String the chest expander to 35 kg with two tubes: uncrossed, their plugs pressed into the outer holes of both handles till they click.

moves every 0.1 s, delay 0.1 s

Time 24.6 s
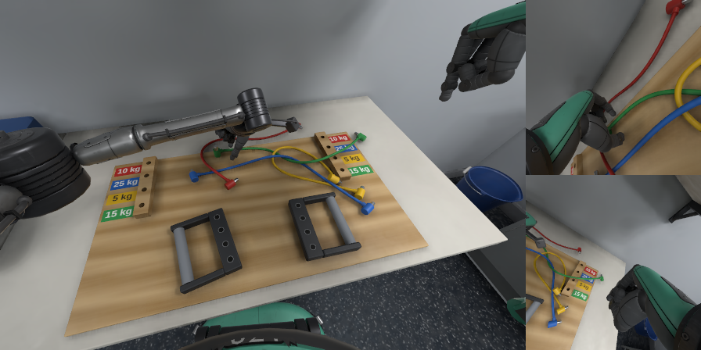C552 R578542323499600500494500600000t521544580i518548625m506543574r490540566l478538560e631525237 L482603352466594493520500402021t515479625i515428626m506457574r490460566l478461559e428553290

Ll501500501
L500498500
L500488500
L501476500
L503461501
L505453501
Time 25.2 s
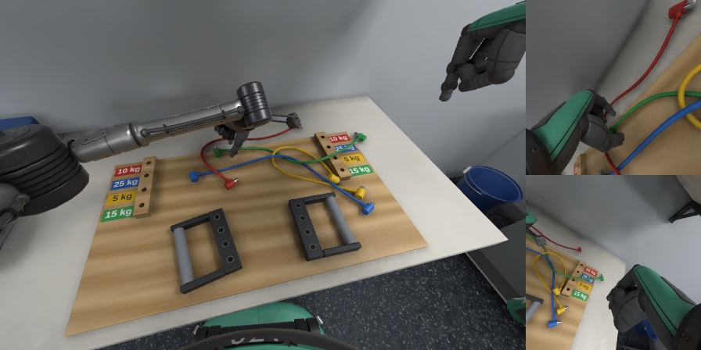C552 R578542323499600500494500600000t521544580i518548625m506543574r490540566l478538560e631525237 L482599352466594493520500402021t515479625i515428626m506457574r490460566l479461559e427552290

L505456501e504479506
L504468500
L501483500
L500493500
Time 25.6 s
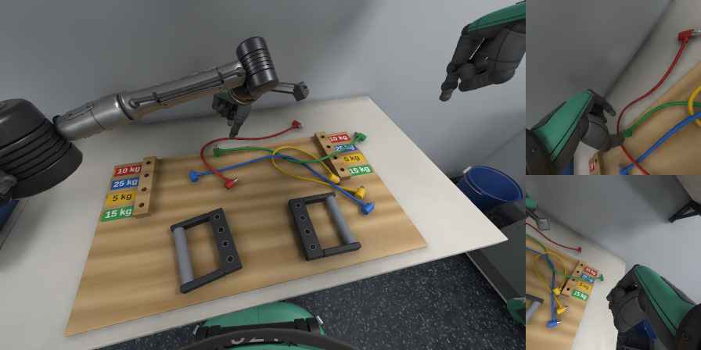C552 R578542323499600500494500600000t521544580i518548625m506543574r490540566l478538560e631525237 L484583352466594493520500402021t515479625i515428626m506457574r490460566l479461559e429544292

hold
hold
L500500500
Lt505498500i500497500m500500501
Lt528486498i500477499m499499514r500501505l500501501
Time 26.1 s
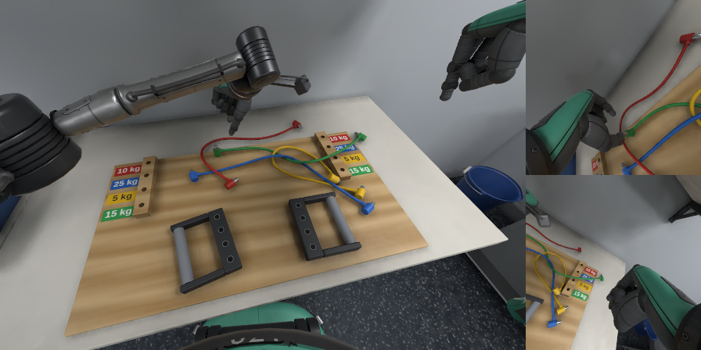C552 R578542323499600500494500600000t521544580i518548625m506543574r490540566l478538560e631525237 L484581352466594493520500402021t515479625i515428626m506457574r490460566l479461559e429544292

Lt548465486i502456491m497470546r498493532l499500516
Lt546446469i509442477m497418544r494453553l492480540
Lt520438457i509456477m499399513r490408533l482437537
Lt494450462i508479485m501425485r494405497l481423512
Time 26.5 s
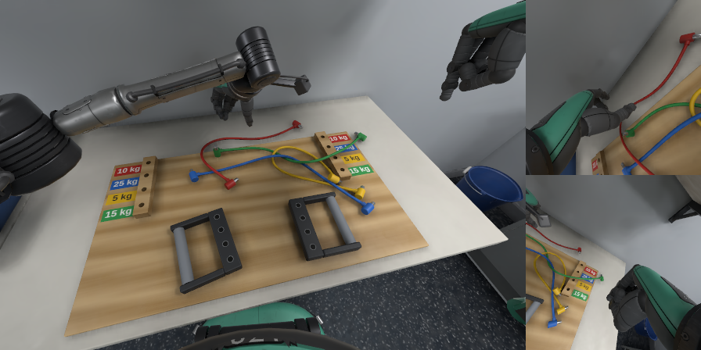C552 R578542323499600500494500600000t521544580i518548625m506543574r490540566l478538560e631525237 L484581352466594493520500402033t569436605i520374612m503403627r485436615l477452591e429544292

Lt486471478i504491492l488440486
Lt492491493i501500500m500494495l497475484
Lt498507506i494521517m499520512r501505504l500494494
Lt494522513i491555528m499567515r503549521l502518511
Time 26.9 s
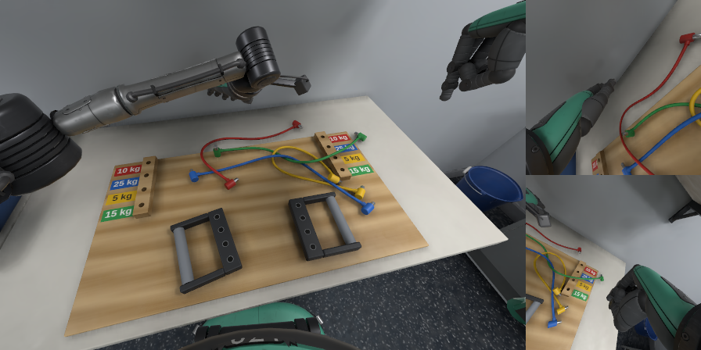C552 R578542323499600500494500600000t521544580i518548625m506543574r490540566l478538560e631525237 L484581352466594493520500402026t559398575i525361602m504353609r482357600l460381589e429544292

Lt483535512i492579520m501595483r506591501l511561511
Lt470543501i498568506m503576457r507587461l516576482
Lt472535493i501538497m502535457r506550451l514556461
Lt482522494i501514497m501508480l509520465
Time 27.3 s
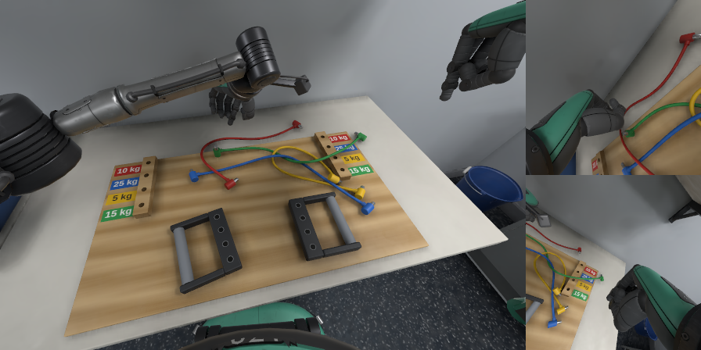C552 R578542323499600500494500600000t521544580i518548625m506543574r490540566l478538560e631525237 L484581352466594493520500402000t536439586i517444627m505453589r489456588l471454587e429544292

Lt491510497i500505498m500502493r500502491
Lt496503498i500503499m500500495r500500494l501501494
Rt499500502i499503501 Li500502500l500500496
Rt499498517i498517504 Lt498502498i500501500r500499496
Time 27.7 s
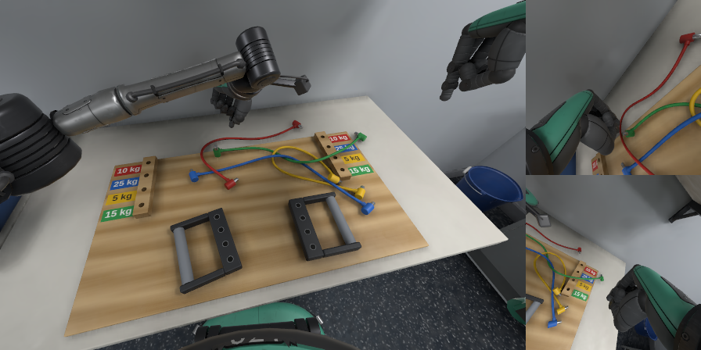C552 R578542323499600500494500600000t521544580i517548625m506543574r490540566l478538560e631525237 L484581352466594493520500402000t523454582i517451625m506456576r490460568l478462562e429544292

Rt496481538i497537504 Li500501500
Rt495458540i498548499l501501500
Rt496448524i500540495
Rt498464506
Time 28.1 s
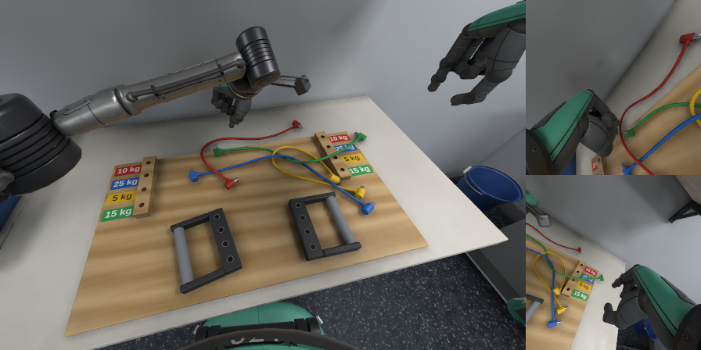C552 R578542323499600500494500600048t516507625i515597626m506543574r490540566l478539560e631525237 L484581352466594493520500402000t521456580i517453624m506456574r490460566l478461560e429544292

Rt499481498
hold
hold
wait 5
R494504507501501500500t500502501i500491502e497527524 L500494496501504498500
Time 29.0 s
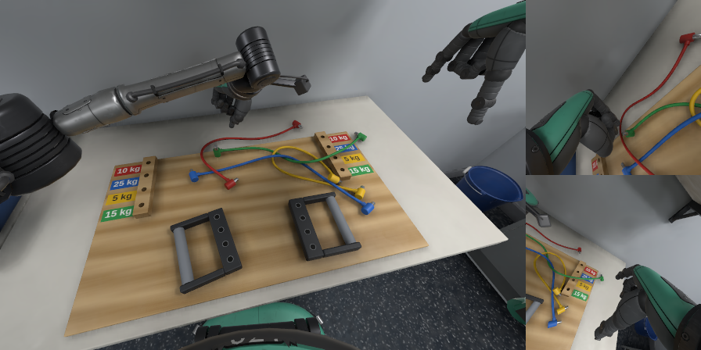C552 R578542323499600500494500600071t515488623i515605623m506543574r490540566l479539560e631525237 L484581352466594493520500402000t521456580i517453624m506456574r490460566l478461560e429544292

R488509515501503499500t500508501i500485502e492548545 L500489492503509497500
R479516525500506499500t500512501i500483501 L499488486504516495500
R471520532500508498500t500513501i500487500 L499491480505521494500
R465523536500510498500i500488500 L499494476506524493500
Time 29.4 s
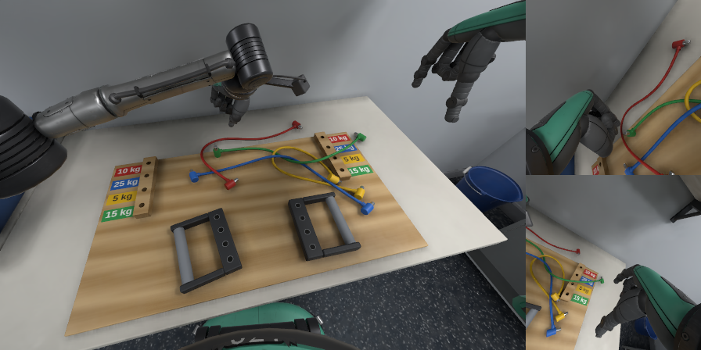C552 R574546328500600500498500600058t515494624i515591625m506543574r490540566l479539560e628540252 L484578349469595500509503400000t521456580i517453624m506456574r490460566l478461560e423543290

R465524537501511497500i500487500 L499496476505525492500
R466524536501513497500t500503498i500488500 L499497478504525491500
R467525536501514497500t500508499i500495500e467505540 L499499479504525491500e460503471
R467525536500514497500t500510500i500497500e469495536 L498500480504525491500
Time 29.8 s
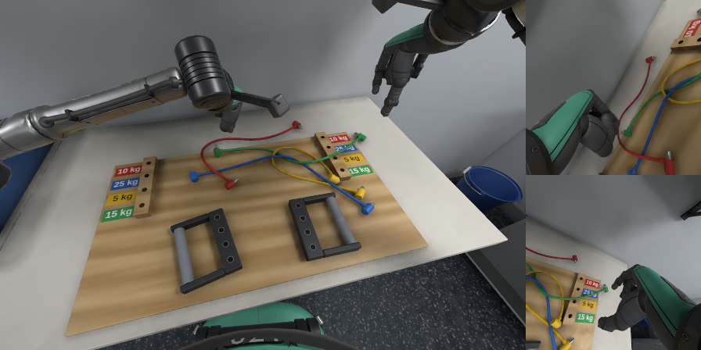C552 R561556342503600499513500599040t515504625i515575625m506543574r490540566l479539560e615551273 L485577341482597515476510404000t521456580i517453624m506456574r490460566l478461560e407546282

R468526536500514496500t500511500e470487533 L498501481502525491500
R468526536500514497500t500511500e468483531 L498501482501525490500
R468527536500514497500t500502500i500496500e465481530 L498502482500526490500
R468528537500514497500t500499500i500499500e460484528 L498502482500526490500
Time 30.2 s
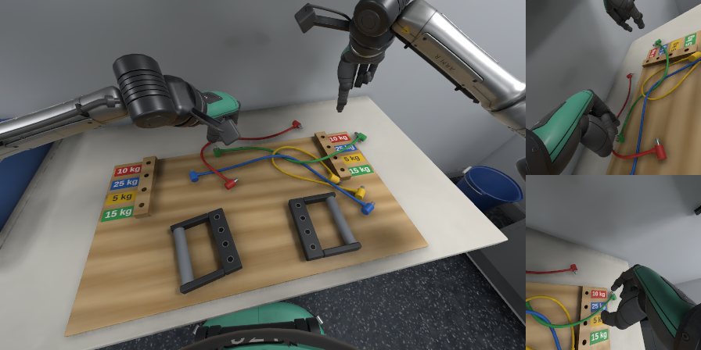C552 R548566356507600497531500595026t515517625i515573625m506543574r490540566l479539560e602547286 L485577333500598522446518418000t521456580i517453624m506456574r490460566l478461560e393546269

R468529537500513497500t500503500e455487526 L499502483499525490500
R469529536500512498500t500506499i500497499r500500499 L499503482498525490500
R470530536500511499500t500502500i499500500r500500499 L499503481497525490500
R471531534500509499500t500501500i500499500r499500500 L499503480497524490500
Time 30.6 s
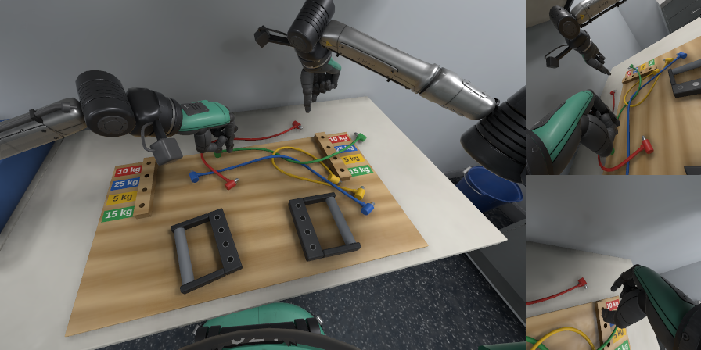C552 R536577371511599494548500588022t515520624i516571625m506543574r490540566l479539560e584542297 L485578325520597517424526441000t521456580i517453624m506456574r490460566l478461560e385545258

R473531531500507499500t500501500i500502500r500500501 L500504479497522491500
R480528523t500501500i500501500 L500504480497517494500
R488523514e475500503 L501504481498511496500
R495515508e488498501 L501502485
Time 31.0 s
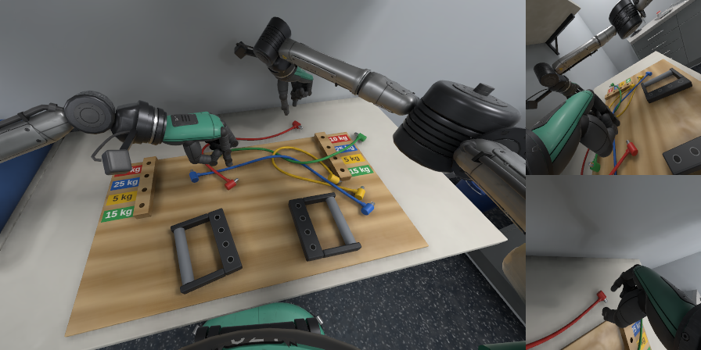C552 R525589382512599492556500583021t515521624i516571625m506543574r490540566l479539560e563544301 L486579316534594506413534464000t521456580i517453624m506456574r490460566l478461560e383547253

R498509505 L501502489499502499500
L501500494499501500500
hold
hold
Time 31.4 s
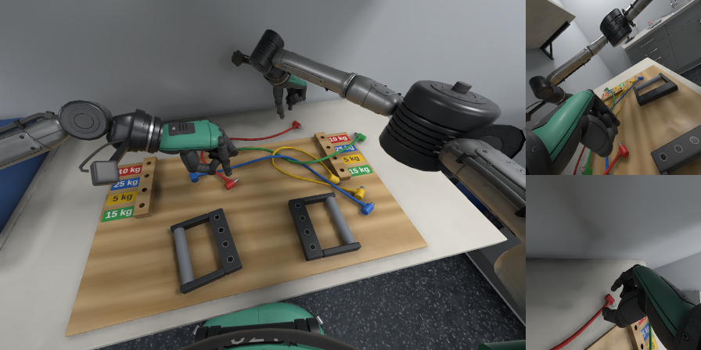C552 R523593385512599493556500583021t515521624i515572625m506543574r490540566l479539560e559543302 L486580312536593503412535468000t521456580i517453624m506456574r490460566l478461560e382547251

hold
hold
R505505501498500497500
R510511504495500493500
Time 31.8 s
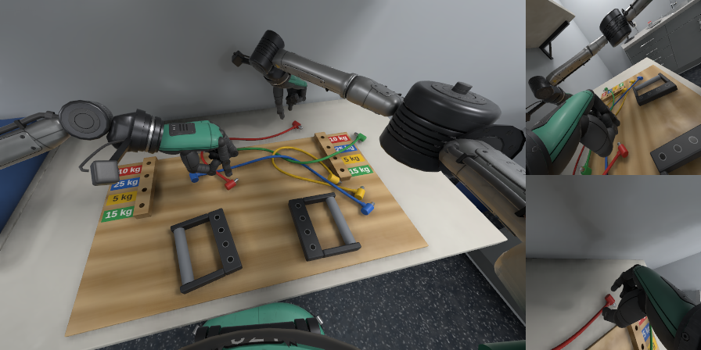C552 R524594385513599492556499583021t515521624i515572625m506543574r490540566l479539560e559543302 L486580312536593503412535468000t521456580i517453624m506456574r490460566l478461560e382547252

R514517506493499489500
R514520506492499488500
R511520504494499490500
R507516502497499495500
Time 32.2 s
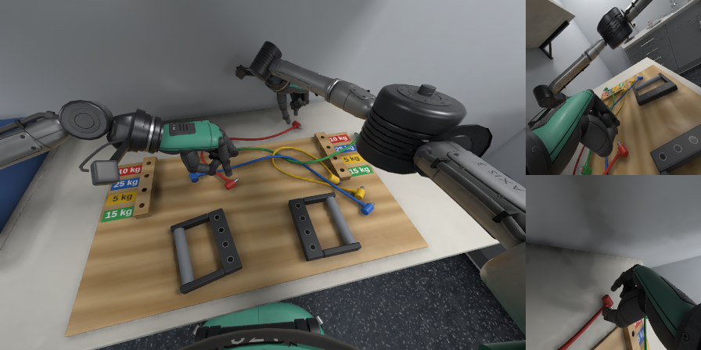C552 R530600387525595483555500583021t515521624i515572625m506543574r490540566l479539560e550544301 L486580312536593502412535468000t521456580i517453624m506456574r490460566l478461560e382547251

R504511501499499498500
R503507501
R501504501500500499500
R500501500
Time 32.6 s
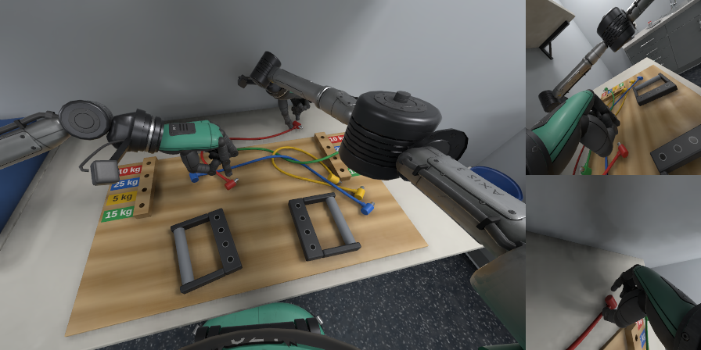C552 R531604387528594481555500584022t515521624i515572625m506543574r490540566l479539560e544546300 L486580312536593503412535468000t521456580i517453624m506456574r490460566l478461560e382547252

Rt500501500
L500500500
hold
hold
R501502499t500505500i499496500 L495500498
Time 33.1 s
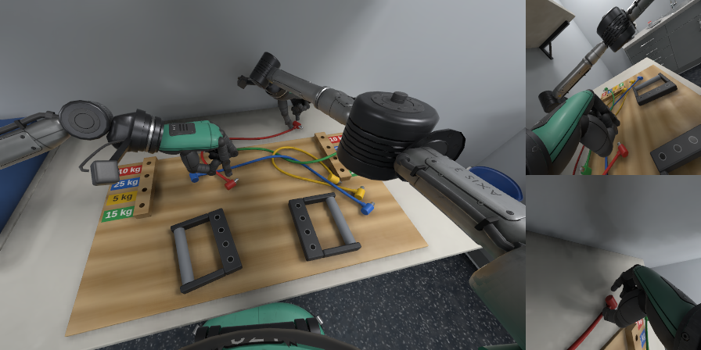C552 R531604387529594481555500584021t515521624i515572625m506543574r490540566l479539560e543546300 L486580312536593503412535468000t521456580i517453624m506456574r490460566l478461560e382547252

R502503498 L490500496
Rt500505500i500496500 L484500493
Rt500505500i500495500 L481499491
R503503499t499505500i500495500 L479500491
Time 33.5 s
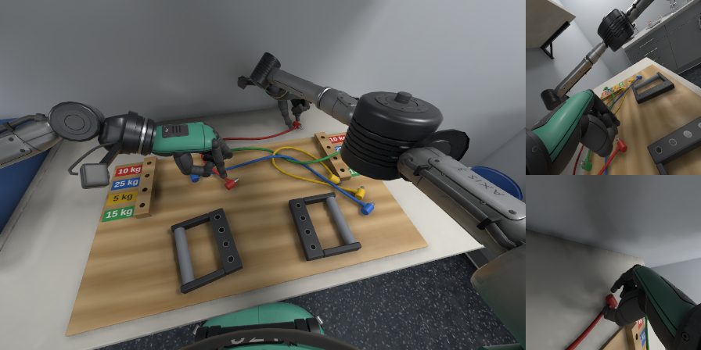C552 R531605387529594481555500584017t515524625i515568625m506543574r490540566l479539560e545546300 L482580311536593503412535468000t521456580i517453624m506456574r490460566l478461560e381546248

Rt499506500i500495500 L479500491
R503503500t499507500i500499500 L479500491
Rt499504499i500497499 L479500491
Rt499509498i501492498m500500499r500500498l500500499 L479500491
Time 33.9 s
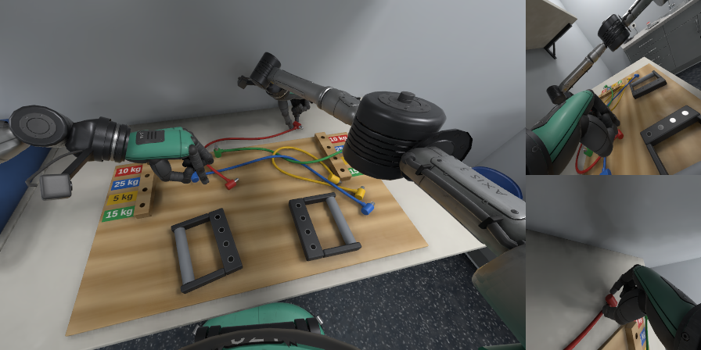C552 R531604386529594481555500584014t516525625i515565626m506543574r490540566l479539560e546546300 L474580307536593503412535468000t521456580i517453624m506456574r490460566l478461560e377542239

Rt500514496i502487497m500500497r500500497l501500497 L479500491
Rt500516496i502487497m500500497r500500497 L479500491
R503501501m500500497r500500497l501501497 L479500491
R500486500m500500497r500500497 L479500491
